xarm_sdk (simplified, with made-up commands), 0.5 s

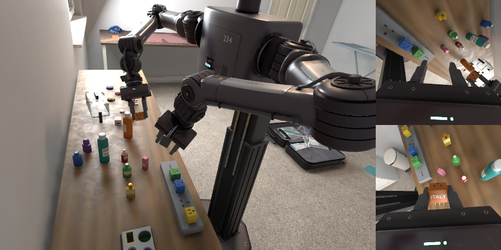R 322 -190 996, 4 57 -82, 83 -47 -28, 37. L 333 53 1024, 4 -47 -88, 50 -76 42, 48. Base. Camera 635 584 1480, -49 -70 -52, -85 52 11
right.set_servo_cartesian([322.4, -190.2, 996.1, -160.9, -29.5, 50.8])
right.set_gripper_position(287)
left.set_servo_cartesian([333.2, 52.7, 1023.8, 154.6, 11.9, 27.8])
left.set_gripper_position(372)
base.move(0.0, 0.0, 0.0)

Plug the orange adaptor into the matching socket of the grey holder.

right.set_servo_cartesian([348.1, -134.9, 1009.0, -179.1, -41.7, 84.7])
right.set_gripper_position(4)
left.set_servo_cartesian([346.2, -54.9, 1055.0, 135.9, 0.5, 3.6])
